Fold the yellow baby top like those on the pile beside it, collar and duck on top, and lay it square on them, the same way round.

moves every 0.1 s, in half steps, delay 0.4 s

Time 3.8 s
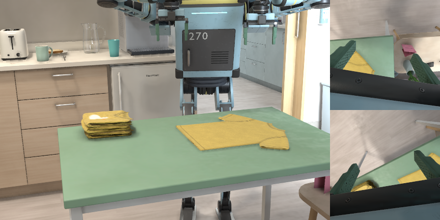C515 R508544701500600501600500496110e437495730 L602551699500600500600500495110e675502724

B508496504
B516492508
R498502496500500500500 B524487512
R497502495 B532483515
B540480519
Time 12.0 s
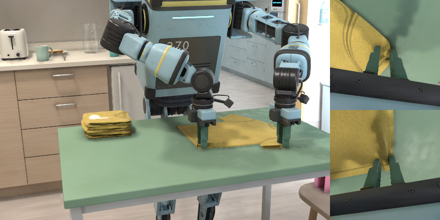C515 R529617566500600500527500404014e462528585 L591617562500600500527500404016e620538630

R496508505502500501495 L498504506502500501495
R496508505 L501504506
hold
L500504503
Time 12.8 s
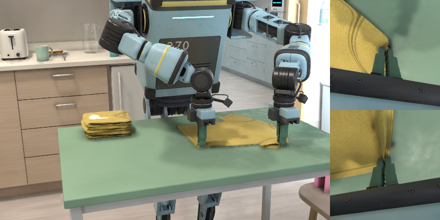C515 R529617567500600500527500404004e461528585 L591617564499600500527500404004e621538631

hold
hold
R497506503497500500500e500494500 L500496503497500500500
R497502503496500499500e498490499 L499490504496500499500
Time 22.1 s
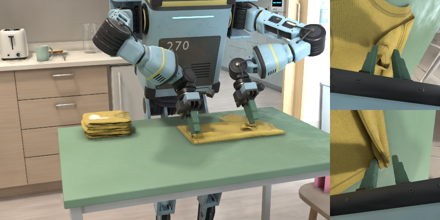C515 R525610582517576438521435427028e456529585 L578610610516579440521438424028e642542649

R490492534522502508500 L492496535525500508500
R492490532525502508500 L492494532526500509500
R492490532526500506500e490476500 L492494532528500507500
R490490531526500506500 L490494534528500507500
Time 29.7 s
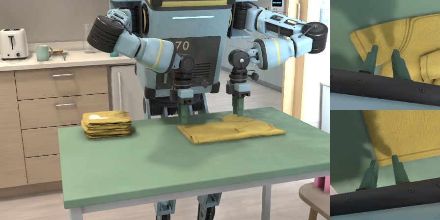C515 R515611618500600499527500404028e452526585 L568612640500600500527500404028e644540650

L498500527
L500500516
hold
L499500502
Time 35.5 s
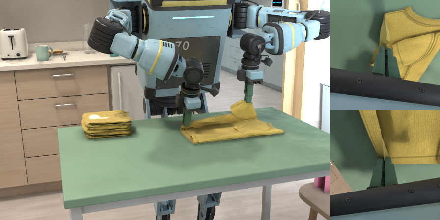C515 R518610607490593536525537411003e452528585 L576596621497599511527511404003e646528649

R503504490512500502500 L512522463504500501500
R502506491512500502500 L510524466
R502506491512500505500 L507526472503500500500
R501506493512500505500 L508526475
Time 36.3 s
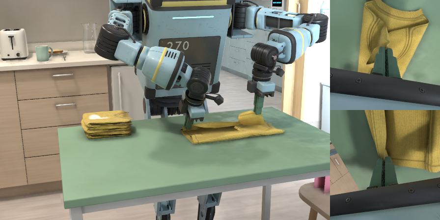C515 R519611602485584553523555420003e458534585 L580603604495598517527517405003e640531644

R501504498507500504500 L502522494503500500500
R501504498506500502500 L502520494
R500504500504500501500 L501516496502500501500
hold
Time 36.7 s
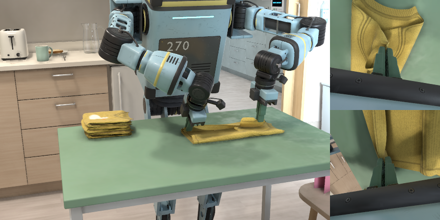C515 R520612601484580558522561424003e460537586 L581609600495598518526519405003e638534642

L500502500
hold
hold
hold
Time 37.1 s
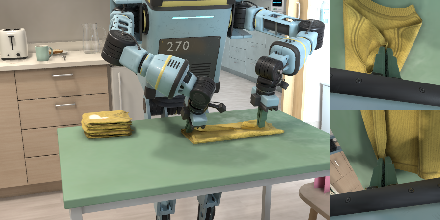C515 R520613601483577562521564426003e462538586 L582613599494598520526521406003e637536642

R499498502502500501510 L501500496500500500510
R498496506502500501518 L502500491500500500518
R498494509 L503500490
R498492509498500499509 L502500491500500500509
R498492506 L502500491
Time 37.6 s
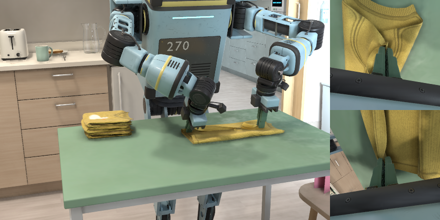C515 R519613601482577562521564426010e462538586 L582613599494598520526521406011e637536642

R498494506 L502500491e495492493
L502500494
L501498496
R502498494 L500494497
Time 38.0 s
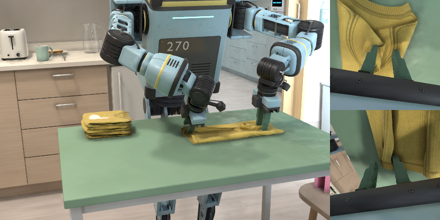C515 R519611603482577561521564426030e460537586 L582613597494598520526521406030e636536641

R503498487 L501488496497500500500
R504498483 L502484494496500499500
R507498479 L501480493494500498500
R508496478497500500500 L499478494494500498500
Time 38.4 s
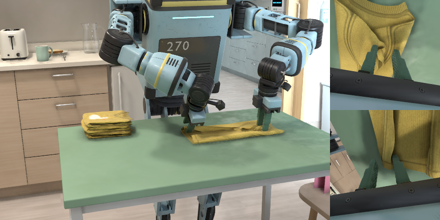C515 R519611602482577562521564426030e460537586 L582612596494598520526521406030e635535640

R508496475 L501480498494500498500
R507496472 L500484503494500498500
R507496472498500499500 L498486506494500498500
R507496472496500499500 L494488516493500499500
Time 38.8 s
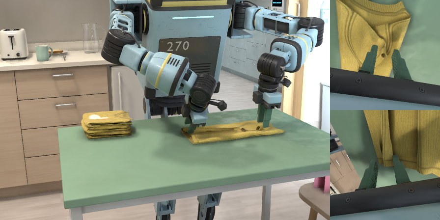C515 R520610598483577561521564426030e462537586 L583608594495599516526517405030e636533641

R508494475497498497500 L492488525493500499500
R506492477496490492500 L490490534494500498500
R506492477496482486500 L488492537494500498500
R506492477494476482500 L489496535494500498500
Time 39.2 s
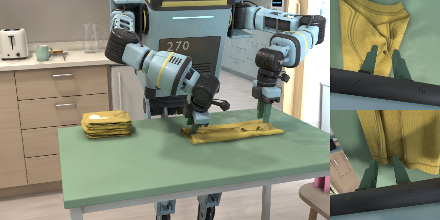C515 R522610592483578560521562425030e465536586 L582605596497599511527512404030e639531642

R507494479492472481500e501484498 L490500534494500498500
R505494481494474482500 L493504531496500499500
R504492483493476484500 L494506529496500499500
R503494484494476485500 L493510528
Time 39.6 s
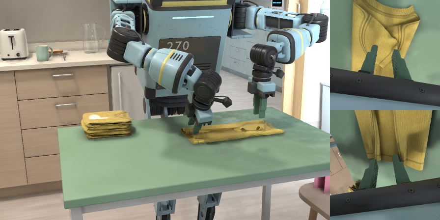C515 R523608587484582555536557426030e466535586 L580603604498600506527506404030e642530646

R503492487494478485500 L494510523496500499500
R503494490496480486500 L496512520e505500504
R502492491496482486500 L495512519498500499500
R501494493496486489500 L494512516498500499500
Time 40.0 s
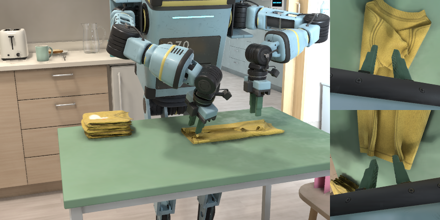C515 R524606583485587548557547432030e466532585 L578604610499600503527503404030e644531648

R501494493498490493500 L497510513
R501498496498494496500
hold
R500500500500500500500
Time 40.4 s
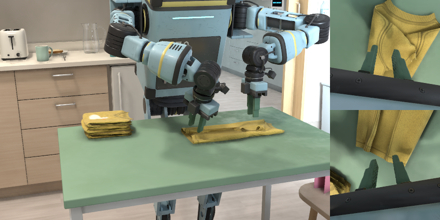C515 R525605581488590543569539439030e463531585 L577607614500600501527501404030e645531649

hold
L497500500
R500502500501496498500 L492498501497494500500
R501502498500492497500 L484496500496488499500
R501500498498492496500 L477494499496484499500
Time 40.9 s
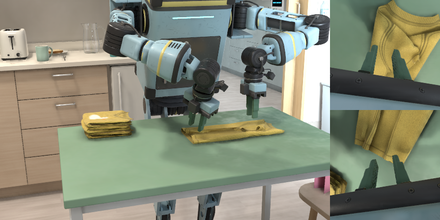C515 R525605581488590542572537441030e463531585 L577607615500600501527501404030e645532649

R500498497498490496500 L473492498494482501500
R501500496499488494500 L468492497494478501500
R503500497499486494500 L467492496494476501500
R501502496499484494500 L464492496494474501500
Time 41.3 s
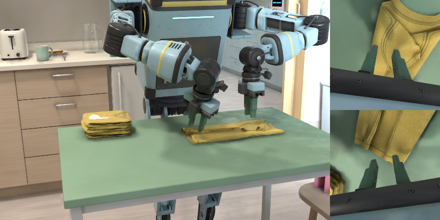C515 R525605581488590541575535444030e463531585 L574607615500600498534498406030e643532647

R501500496498482493500 L461492497493472502500
R501502496498482493500 L458492494492470501500
R501500496498480493500 L455492494492468501500
R501502498499480492500 L455492494492466501500
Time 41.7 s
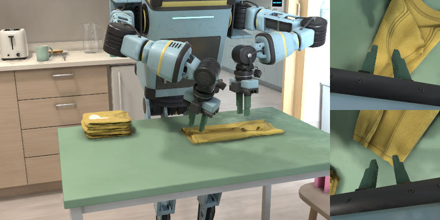C515 R525605580488591539582532452030e463531585 L567605615500600494551495414030e639534643

R501502498498480490500 L455494494492466501500e459508471
R500502497498478490500 L454496493492464501500
R501500496499478492500 L452498492492462501500
R503502497499478492500 L454500490492464504500
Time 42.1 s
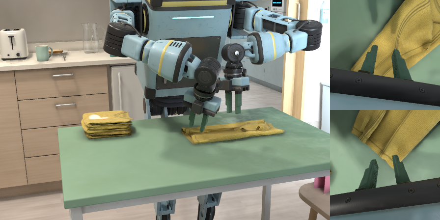C515 R526605579488592536590526464030e463531585 L558603614502599488570490429030e632537638

R501502498498478490500 L452502489493464505500
R501504498498476490500 L452502489495464506500
R500504497498476490500 L449504489495464506500
R501504498498478490500 L452504486495464506500
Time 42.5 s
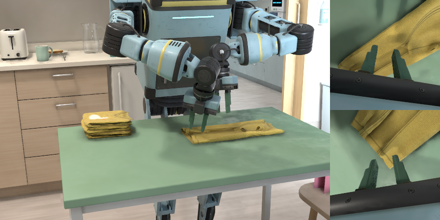C515 R526605578489594533596519479030e462531585 L547602612504598483586488451030e622540632

R500502500498478490500 L453504485495464506500
R500504500498478493500 L456506487495466506500e456514490
R498504499498478493500 L459506487495466506500e458512491
R500504500499478492500 L465506486495466506500
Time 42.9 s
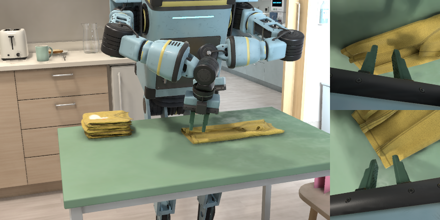C515 R526606578490595529599511496030e461531585 L537603610505598481597491477030e611545629

R500504500499480492500 L469508487495468506500
R500504500498484493500 L471508489496476505500
R500504500497490495500 L475508490499484504500
R500506500497492497500 L479510491500488503500
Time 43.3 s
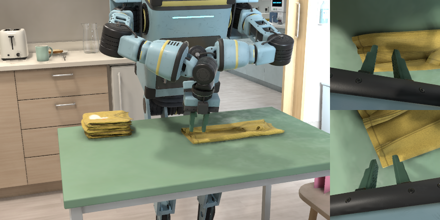C515 R526607578492596526599505512030e459532585 L528604607506598479600495504030e602549627

R499508502497494497500 L484512492500490503500
R500508503497496497500 L485512493500492503500
R499506502497496497500 L485512493500494503500
R499506502498496499500 L488512493500494503500
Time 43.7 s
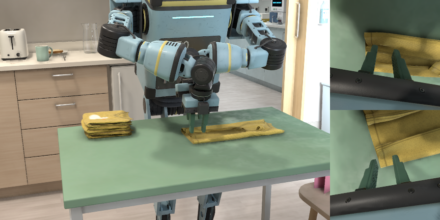C515 R526608578494597523598501522030e458532585 L522606605506598479598498518030e596551627

R499506502498496499500 L489512494499494502500
R502504501497496500500 L493510496500494500500
R500504500 L495508496500496500500
R500502500500498500500
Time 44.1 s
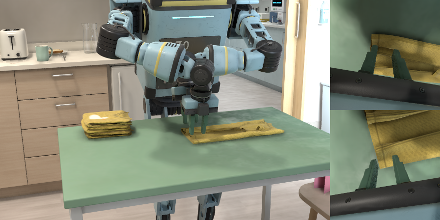C515 R526609578495598521597500525030e457533585 L519609603505598480597500524030e593553627

hold
hold
R500504500 L500504500
R501508498 L498510499
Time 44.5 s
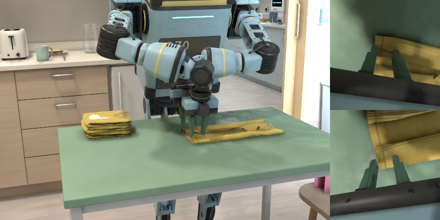C515 R526610578494598520596500527030e458533585 L518610602506598480596500527030e591554627

R501514498 L497514500
R501516498 L499516502
R501518498e506502499 L499518502
R501516498 L498518499e499502502
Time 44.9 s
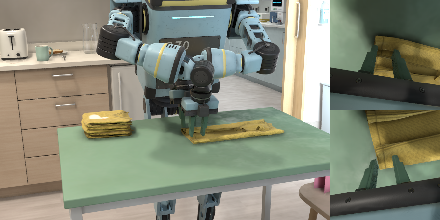C515 R526611578494598520596500527030e458533585 L518611602506598479596500527030e591555628

R501514498 L498516499
R501510498 L498510499
L499510502
L500508500
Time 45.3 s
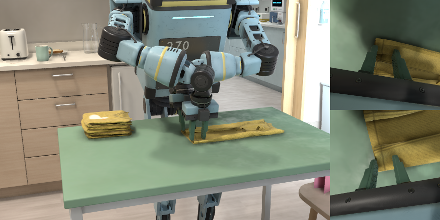C515 R526615578494598520596500527030e459534586 L517615602506598480596500527030e591556628

R500506500
hold
R500506500500500500496 L500508500502500501497
L502508501
R503506500500500500497 L504508501501500498496
R504506501 L506510502
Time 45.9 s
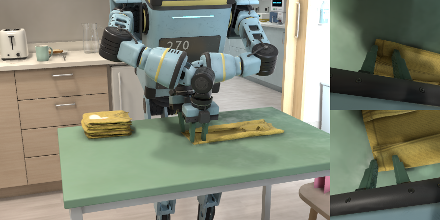C515 R526616578494598520596500527030e460535586 L517616602506598479596500527030e590556628

R504506501500500500496 L507510501501500498496
R504506501 L509510502
R503506503500500500496 L509510502500500500496
R503506503 L509510502
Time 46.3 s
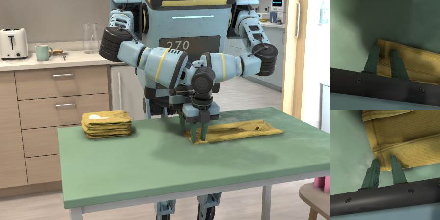C515 R527616578494598520596500527023e460535586 L517616602505598479596501527023e591556628

R504506501500500500496 L509510502501500498496
R504506501 L509510502
R504506501500500500494 L509510502501500498494
R504506501500500500494 L509510502501498498494
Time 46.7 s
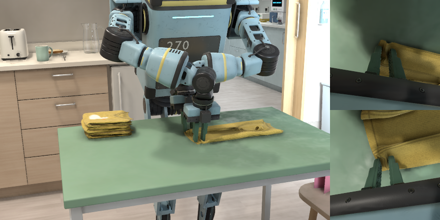C515 R528616578494598519596500527016e461535586 L518616602504598479596501527016e592557629

R503506503 L507510501
L507510501501500498495
hold
hold
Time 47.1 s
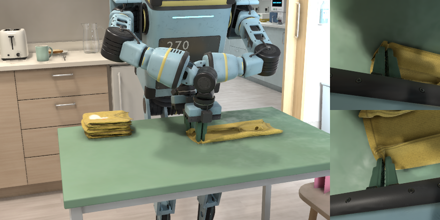C515 R529616578494598519596500527004e461535586 L519616603505598479596501527003e593557629

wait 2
R503500500 L506502499
R504492501 L507494501
R504484501 L507486501
R504476501 L506478502
R506472502502500501500 L506472502499500502500
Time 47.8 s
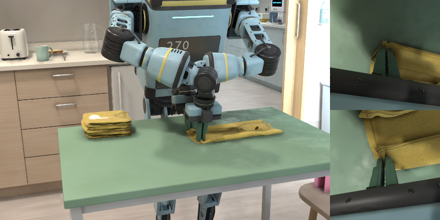C515 R529616579494598519596500527004e462535586 L519616603505598480596501527002e593557629

R509472505500500503500 L509470502
R513470503 L513470503500500503500
R515468504500500503500 L515468504e522482495
R519466505499500504500 L516466506499502502500
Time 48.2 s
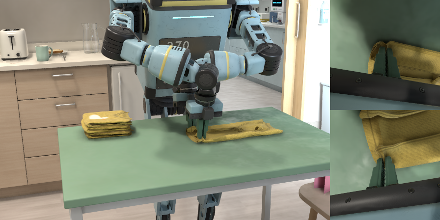C515 R530612579494598519596500527004e462533585 L521612603505598480596501527002e595555628

R522466508499498504500 L519466508499502504500
R525466508499498504500 L525466508499500504500
R528468507499500504500 L528468507499500504500
R529470509499500504500 L529470509499502504500
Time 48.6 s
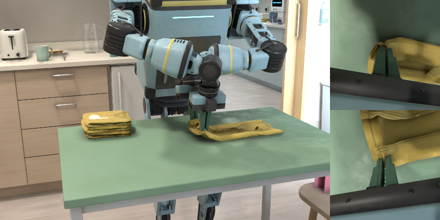C515 R532605580492598519596502527004e465529585 L524605604503598479596503527002e600552627

R531470510498498506500 L532470511498502506500
R535470511498498506500 L535472511498500506500
R538474511499500507500 L537474512499500507500
R539478512499500507500 L537478512499502507500e549486520
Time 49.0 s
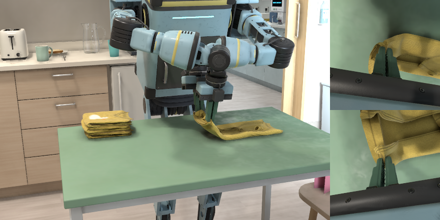C515 R538597581489598518596506528004e471526585 L529598605500598478596506526002e607549629

R539480512496498507500 L539480512498502506500
R539482512496498507500 L539482512498502506500
R539486512498498506500 L539488512499502507500
R539488512498498506500 L539490512499502507500
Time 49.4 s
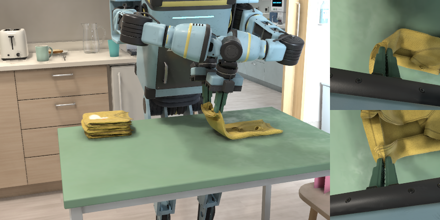C515 R546591583484597517595511529004e481523587 L537592608494597477596511525002e618547632

R538492511498498506500 L537492512499500507500
R534494510498498506500 L535494511498502506500
R532496508498500506500 L532496508498502506500
R529498509498500506500 L529498509498500506500
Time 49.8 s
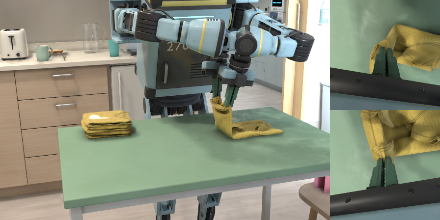C515 R554588586479597515594516530004e492521590 L545588610489596476596517523002e629546639

R528500507498498506500 L526500509498500506500
R523500506498498506500 L522500508499502504500
R518500507 L518500507499502504500
R510502503 L510502503
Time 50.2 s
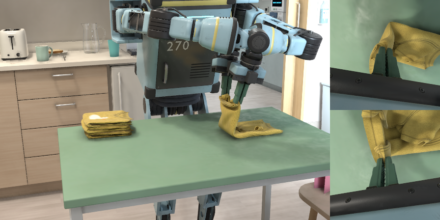C515 R562586588474596513593521530004e502521595 L553587612484595474595522522002e637546646

hold
hold
hold
hold
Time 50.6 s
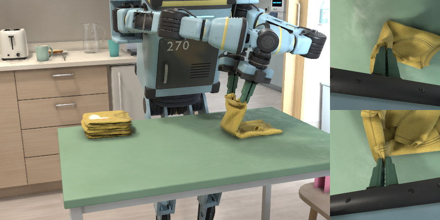C515 R566586589471595512592524531004e508522599 L558587614481594473595525521002e642546651

hold
hold
hold
hold
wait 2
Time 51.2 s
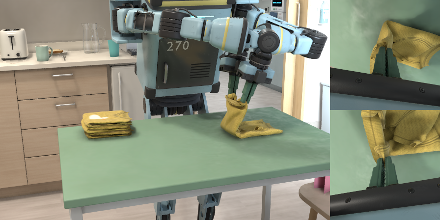C515 R566587589471595512592524531004e508522599 L557587614481594473595525521002e642546651

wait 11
R497500500 L498500499
R494500498 L495500496 B500501502
R490500497502502501500 L493500496500502500500 B500502505
R485500496502504501500 L488500495500504500500 B501502507
R483500496500504500500 L485500496500504500500e490494484 B501503509
R476500491500504500500 L479500493500504500500 B501504511
R474500491500504500500 L477500494502504501500 B501504512
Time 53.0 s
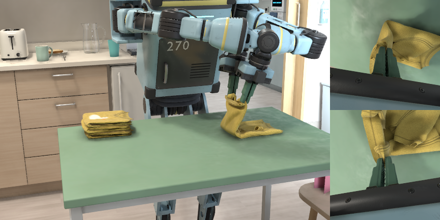C515 R566586589471595513592524531004e508522598 L557587614481595473595525521002e642546651

R469500490500506500500 L475500492500506500500 B501504514
R465500489500506500500 L471500489500508500500 B501505516
R462500487500508500500e463488479 L468500489500508500500 B501506518
R460500485500508500500 L465500489499506502500 B501507519
